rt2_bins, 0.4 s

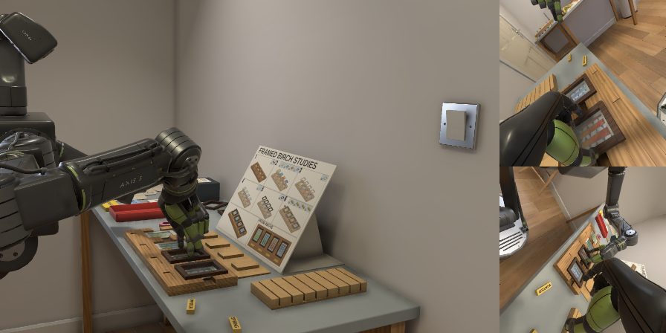R 317 -325 165, 42 4 -91, -9 100 0, 47, tips 15 4 125, 15 90 126, 6 43 74, -10 41 66, -21 39 60. L 403 -45 47, 1 0 -100, -1 100 0, 38, tips 15 -10 124, 15 -83 125, 6 -43 74, -10 -40 66, -21 -39 59. Base. Camera 19 -1223 461, 42 89 -16, 91 -42 3

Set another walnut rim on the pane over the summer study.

0 129 128 128 128 128 128 130 128 128 128 128 128 128 128 128 128 128 128 128 128 128 128 139 173 141 129 129 159 82 128 142 128 128 116 128 128 128 128 128 128 128 128 128 128 128 128 128
